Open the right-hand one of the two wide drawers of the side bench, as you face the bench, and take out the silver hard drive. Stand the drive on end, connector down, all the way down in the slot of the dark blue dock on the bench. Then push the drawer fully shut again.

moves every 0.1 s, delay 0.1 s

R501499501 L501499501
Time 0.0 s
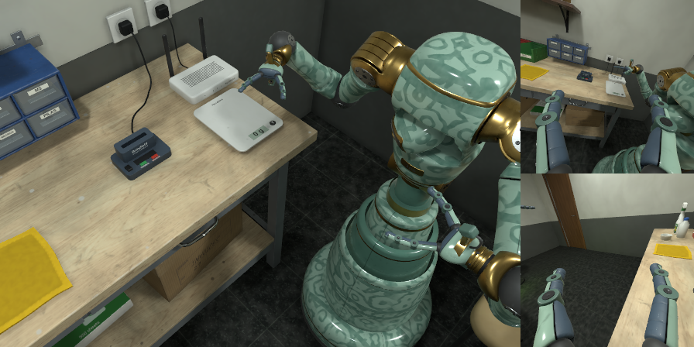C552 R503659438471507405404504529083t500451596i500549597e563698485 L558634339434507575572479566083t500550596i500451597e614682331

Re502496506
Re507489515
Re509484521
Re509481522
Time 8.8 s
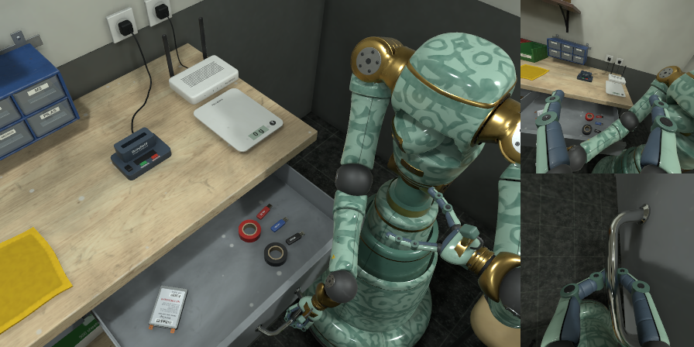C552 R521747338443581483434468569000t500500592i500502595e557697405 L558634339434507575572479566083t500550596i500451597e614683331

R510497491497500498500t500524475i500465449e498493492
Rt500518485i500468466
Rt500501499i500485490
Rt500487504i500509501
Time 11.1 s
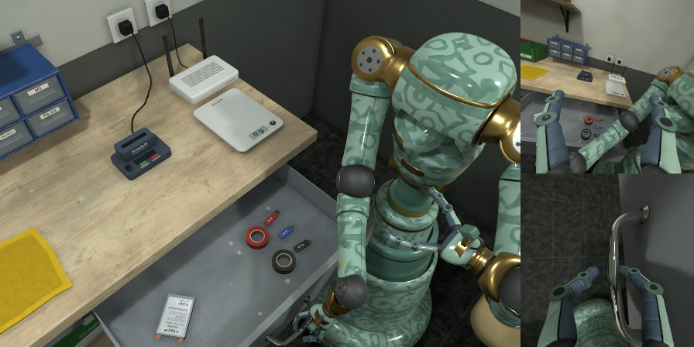C552 R526745334445581480434472570018t500486596i500515597e558697405 L558634339434507575572479566083t500550596i500451597e614683331

R508472501499499499500e495502505
R504464499498499499500e494500503
R495460498496499498500e492499501
R484459499495498497500t500494500i500505500
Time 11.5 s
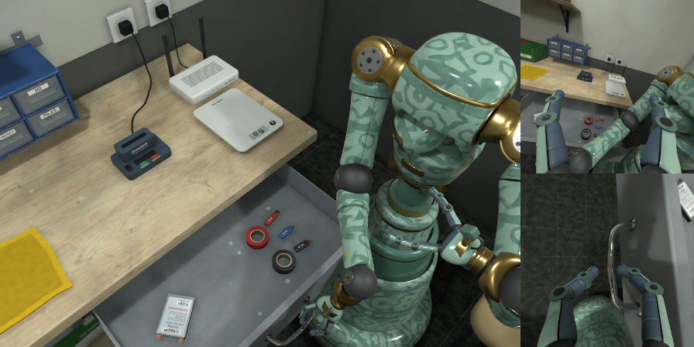C552 R528731334447582478433475569018t500486596i500514597e556698407 L558634339434507575572479566083t500550596i500451597e614683331

R472465504494498497500t500482500i500517500
R462474510493498497500t500472500i500529500
R453483516493497496500t500472500i500529500
R448490519493497496500
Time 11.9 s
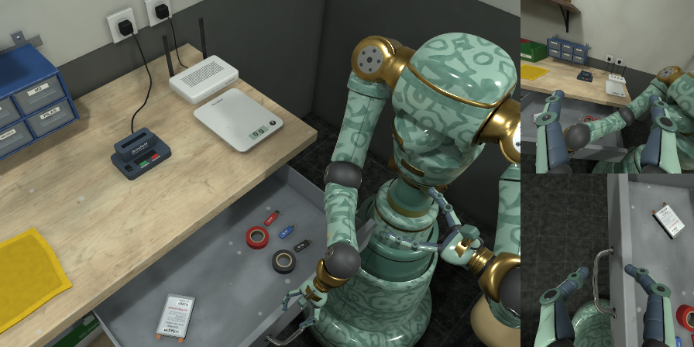C552 R514718336452582468429485569058t500465597i500534598e547698411 L558634339434507575572479566083t500550596i500451597e614683331

R445495519493498496500t500492499e469496516
R445499519493498496500e469493515
R444503518493498496500
R446505517493497496500
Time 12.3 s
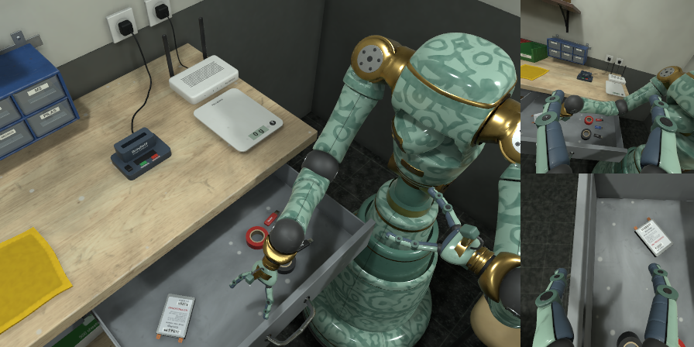C552 R490717344458581458426497567083t500452597i500548597e534695418 L558634339434507575572479566083t500550596i500451597e614683331

R452505516494498497500
R460505514495499497500
R472503509497499498500
R483501506498499499500
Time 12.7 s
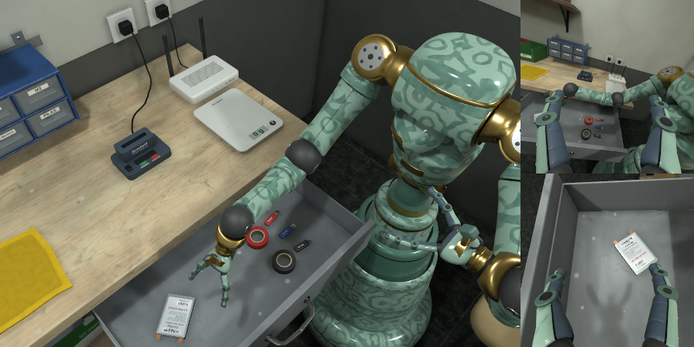C552 R470719350464579450424506565083t500452596i500548597e526690419 L558634339434507575572479566083t500550596i500451597e614683331

R493500503
hold
R501499501
hold
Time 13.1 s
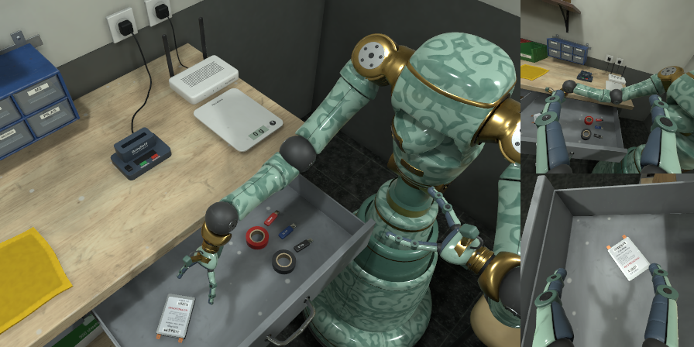C552 R467720350464578449424507564083t500452596i500548597e525689419 L558634339434507575572479566083t500550596i500451597e614683331

hold
hold
hold
R502499500
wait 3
R501502502 L500501501
R501508502e502508495 L500508501e504506497
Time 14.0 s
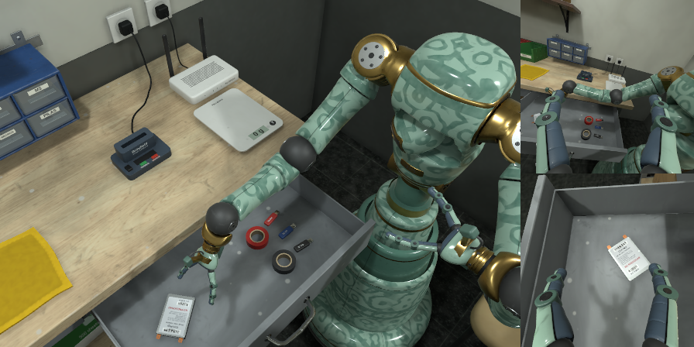C552 R467720350464578449424507564083t500452596i500548597e525689419 L558634339434507575572479566083t500550596i500451597e614683331

R501516501e505518492 L500517501e507514495
R501523500e506523491 L501523500e507520496
R500525501e505523491 L501524501e506521497
R501521501e503522493 L500520502e503520497
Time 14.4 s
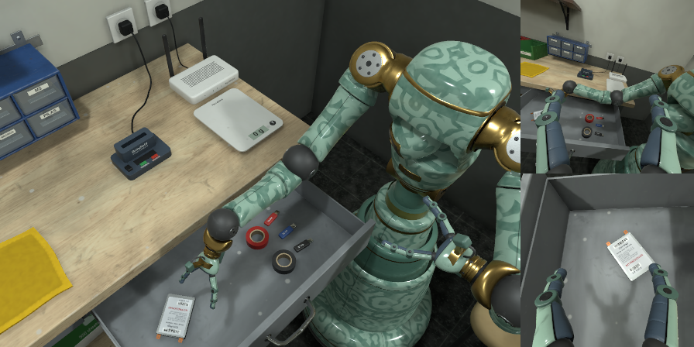C552 R467729350465579449424507564083t500452596i500548597e528699416 L558643339434507575572479566083t500550596i500451597e618691329

R501517501500500500500e502521494 L500518501500500500500e501518496
R501518501e503521493 L501519501e502519496
R500517501e503522493 L501518502e502519496
R501512501e503522493 L501513502e499516494
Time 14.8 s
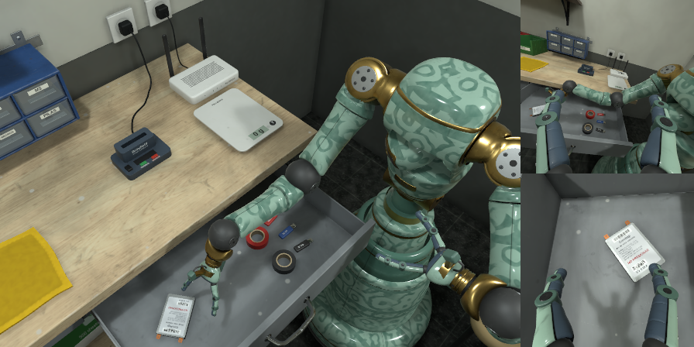C552 R467738350465579449424507564083t500452596i500548597e530709414 L558652339434507575572479566083t500550596i500451597e619699328

Re503513493 Le499508495
R500499501 L501499502
hold
hold
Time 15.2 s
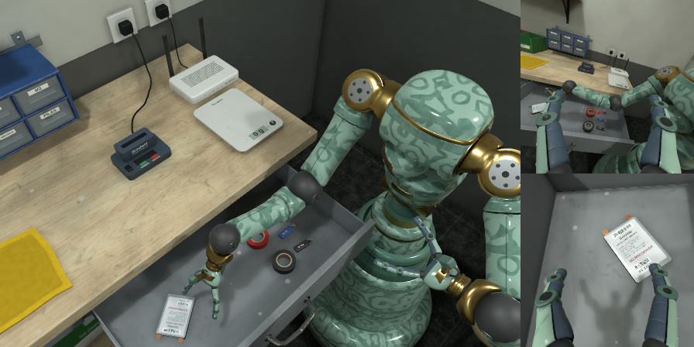C552 R467740350465579449424507564083t500452596i500548597e531713413 L558654339434507575572479566083t500550596i500451597e619701327

hold
R499505500
R498511500
R496518499
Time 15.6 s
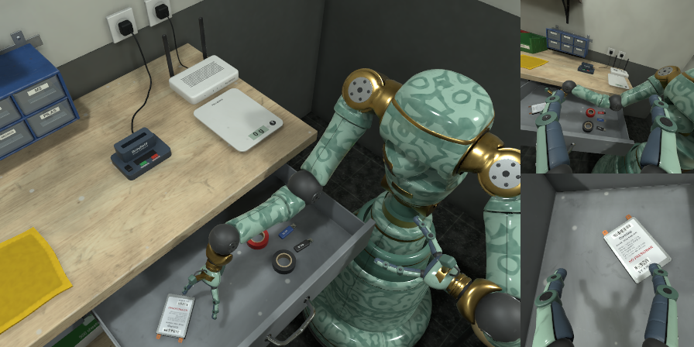C552 R467741350465579449424507564083t500452596i500548597e530713412 L558654339434507575572479566083t500550596i500451597e619701327

R495522498
R496519498
R499515500
R500509501
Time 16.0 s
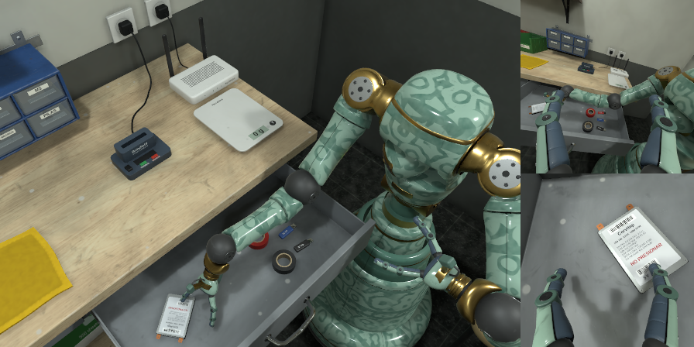C552 R465750349465579449424507564083t500452596i500548597e529710411 L558654339434507575572479566083t500550596i500451597e619701327

R501505502
R504503503502500499500
R509502505504500497500i500499500 L500500501
R516501509507499493500i500498500
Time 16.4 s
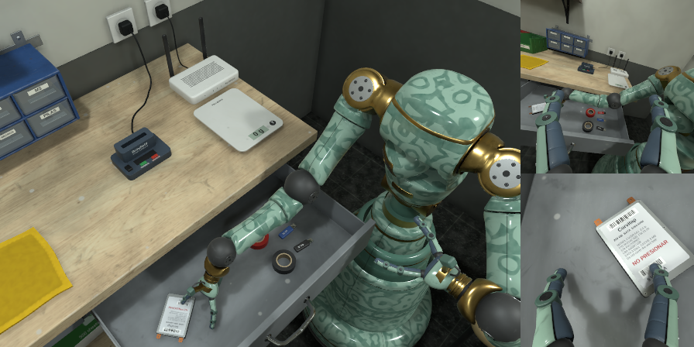C552 R466752349465580451424506564083t500452596i500550596e529711411 L558654339434507575572479566083t500550596i500451597e619701327

R522501512509499490500
R526500513511499489500i500495501
R528500514512499489500i500494502
R529500514513499489500i500493502
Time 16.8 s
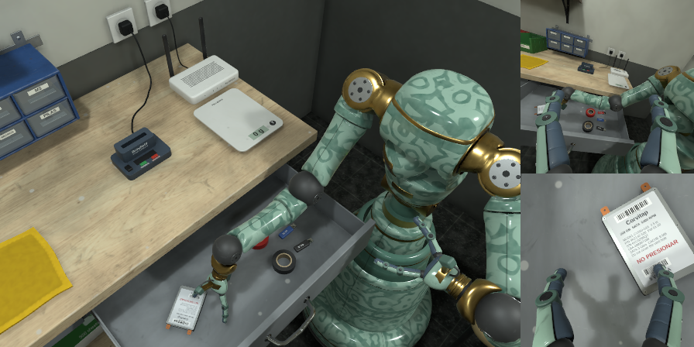C552 R475752354476590463423506564083t500452596i500551595e533714412 L558654339434507575572479566083t500550596i500451597e619701327

R529500514513499488500
R529500514513499488500i500493503
R529500514513499488500
R529500514512499488500i500493503
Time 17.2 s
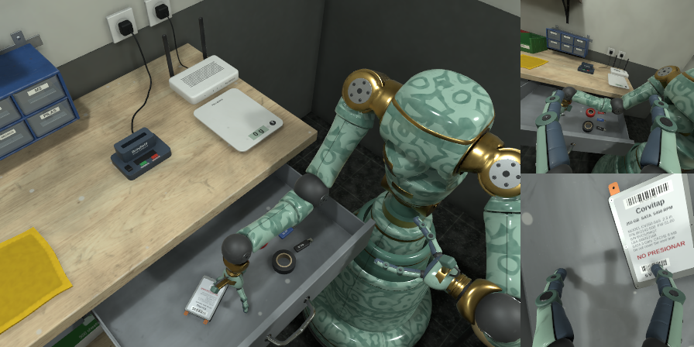C552 R487752359492598481423506564083t500452596i500549596e536716412 L558654339434507575572479566083t500550596i500451597e619701327

R528500514512499488500
R527501514512499489500
R524501513511499490500i500493503
R519501510508500492500
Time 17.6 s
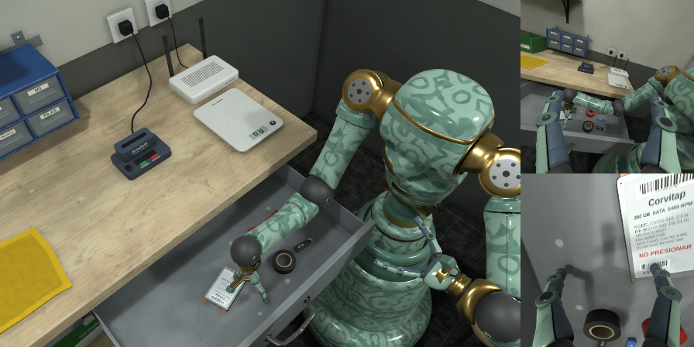C552 R499752365508600499423506564083t500452596i500549596e539717411 L558654339434507575572479566083t500550596i500451597e619701327

R513500507505500495500
R507497504i500492503
R502492502i500492502
R497486501500498499500
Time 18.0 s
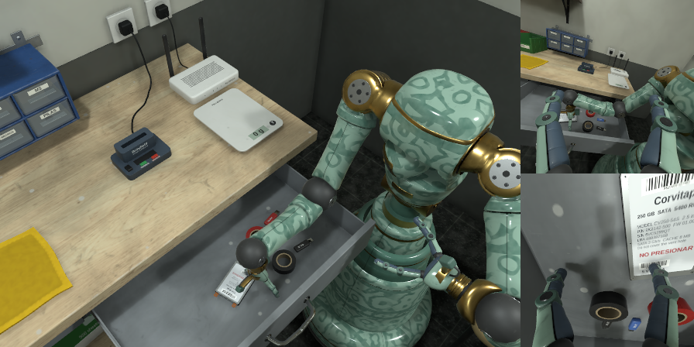C552 R503751367513599506424506564082t500452596i500545598e540717411 L558654339434507575572479566083t500550596i500451597e619701327

R493483500501494500500i500503499
R486486498501490502500i500506498
R479491497501486503500
R477494496502484503500
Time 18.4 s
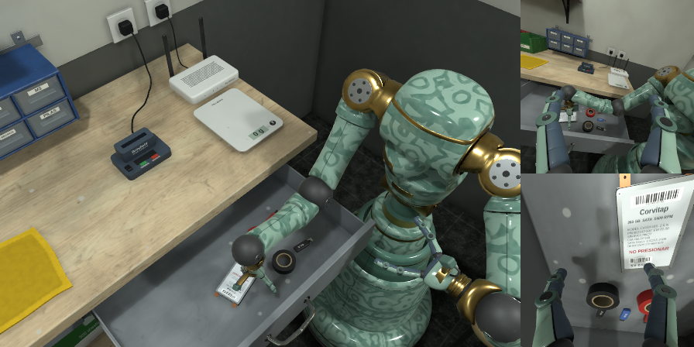C552 R498745366511599509417504555083t500452596i500545598e534713409 L558654339434507575572479566083t500550596i500451597e619701327

R478495496502485502500
R484496498501489502500
R490497500500493502500
R495498500
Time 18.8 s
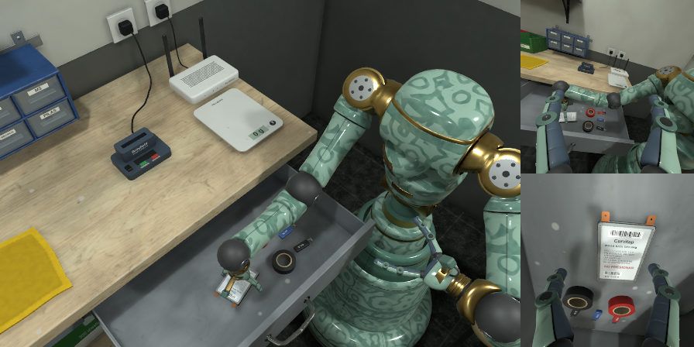C552 R490744365505599513407500538083t500452596i500547597e528707407 L558654339434507575572479566083t500550596i500451597e619701327

R499499500500499500500
hold
hold
hold
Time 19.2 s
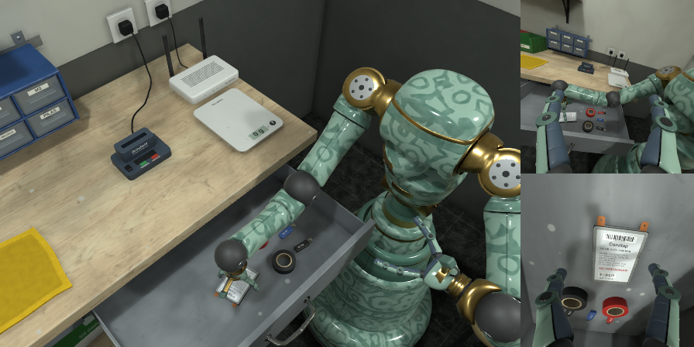C552 R489744364505599513407500536083t500452596i500547597e528707407 L558654339434507575572479566083t500550596i500451597e619701327

R499503503500503500500
R498507504500505500500
R496513506500509500500
R494518507499511500500
